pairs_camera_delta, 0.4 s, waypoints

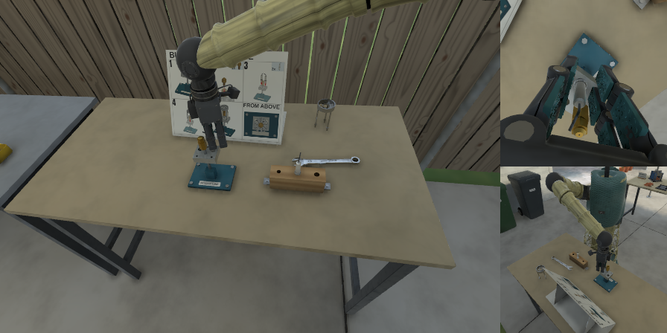R -95 -78 694, 7 64 76, 21 74 -64, 26. Base. Camera 626, -8 -64 -76

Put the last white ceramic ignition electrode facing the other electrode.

position x=-1 y=-12 z=-14 rotation rx=+0.0 ry=+0.1 rz=-0.1 | base forward=+0 left=+0 turn_left=+0.0
